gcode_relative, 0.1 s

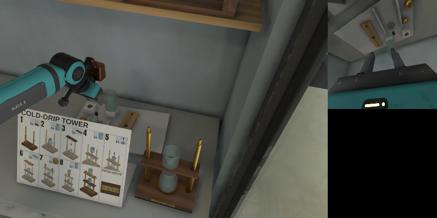R 722 -115 1025, 43 -5 -90, 10 100 -1, 45. Camera 96 -566 1691, 70 19 -69, 31 -95 5

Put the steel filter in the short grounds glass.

G91 G1 X10.4 Y12.0 Z-18.6
